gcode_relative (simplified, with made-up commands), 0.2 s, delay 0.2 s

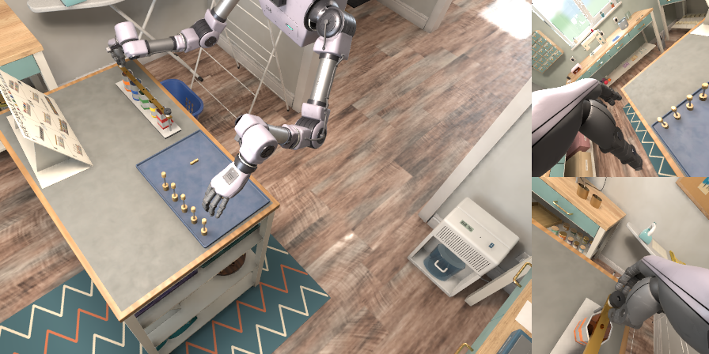R 538 -469 133, -1 0 -100, 8 -100 0, 35, tips 15 22 124, 23 72 125, 5 72 125, -11 41 63, -27 38 58. L 592 425 293, 0 0 -100, -100 0 0, 96, tips 15 12 123, 26 -105 124, 5 -106 125, -16 -106 122, -40 -102 103. Base. Camera 930 944 1292, -40 -42 -82, -80 59 9

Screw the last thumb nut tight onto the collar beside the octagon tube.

T1 G91 G1 X-1.3 Y0.3 Z-0.2 A0.1 B-0.1 C22.4 S35.7
T1 M100 (little) 0.3 0.0 1.0
